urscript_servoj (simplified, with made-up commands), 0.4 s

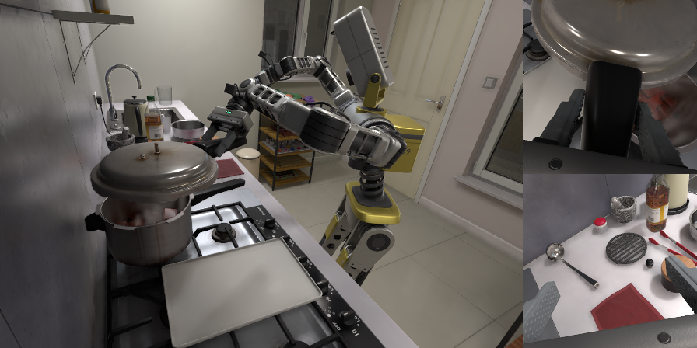R joints 138 51 -112 119 -114 65 74, 523 -192 376, 88 2 -47, 2 -100 0, 110. L joints 116 43 -101 99 -124 114 99, 523 340 315, 39 72 -57, 86 -50 -4, 52. Torso joints 458. Base. Camera 354 988 582, 5 -89 -45, -99 -8 6
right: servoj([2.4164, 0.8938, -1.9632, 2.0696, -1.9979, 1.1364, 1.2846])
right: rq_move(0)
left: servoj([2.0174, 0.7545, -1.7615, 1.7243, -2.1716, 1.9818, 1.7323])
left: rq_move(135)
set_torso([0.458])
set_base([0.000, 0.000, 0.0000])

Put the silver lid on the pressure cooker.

right: servoj([2.4159, 0.8954, -1.9638, 2.0733, -2.0017, 1.1357, 1.2871])
left: servoj([2.0528, 0.3020, -2.0001, 1.1771, -1.9872, 1.8315, 1.8024])
left: rq_move(158)
set_torso([0.460])
set_base([0.000, 0.000, -0.0002])
